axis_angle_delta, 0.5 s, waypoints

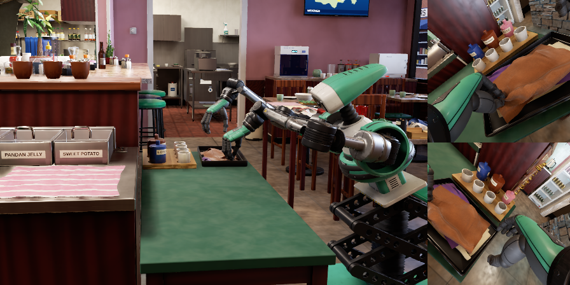R 664 -275 95, -5 7 -100, 97 24 -3, 62, tips 15 8 125, 21 85 125, 4 85 125, -12 86 121, -27 87 109. L 640 -34 27, 4 -11 -99, -100 4 -5, 0, tips 14 -41 125, 22 -53 126, 3 -46 124, -12 -47 121, -28 -49 109. Base. Camera 963 1824 432, -13 -97 -18, -99 13 2

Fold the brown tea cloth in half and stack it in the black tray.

right position: 0.0 0.0 0.0; gripper: 6.2; thumb: 0.0 0.0 0.0; index: 0.0 -0.1 0.0; middle: 0.0 0.0 0.0; ring: 0.0 0.0 0.0; little: 0.0 0.0 0.0
left position: 0.3 0.2 0.2; rotation: 0.02 -0.81 -0.58 1.6; thumb: 0.6 -3.7 -2.1; index: -0.3 2.3 -1.1; middle: 0.2 0.7 -0.4; ring: 0.0 0.0 0.0; little: 0.1 -0.1 0.0
base: 0.0 0.0 0.0
